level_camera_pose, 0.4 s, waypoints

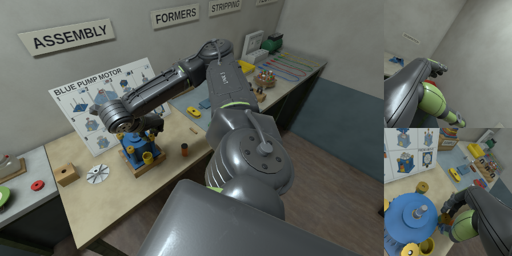R -150 458 410, 2 100 3, 39 -4 92, 18, tips 15 30 124, 25 63 125, 6 63 125, -10 43 56, -22 42 51. L -516 9 -209, -75 16 64, 66 29 69, 96, tips 15 12 123, 21 -106 124, 4 -106 125, -13 -107 122, -28 -104 102. Base. Head -65 45. Camera 1421, 0 71 70, 100 0 0
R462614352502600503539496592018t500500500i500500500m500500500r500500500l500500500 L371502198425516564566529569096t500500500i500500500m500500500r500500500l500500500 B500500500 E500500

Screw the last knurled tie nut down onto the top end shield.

R462614352497600507457492590025t500497500i500504500m500504500
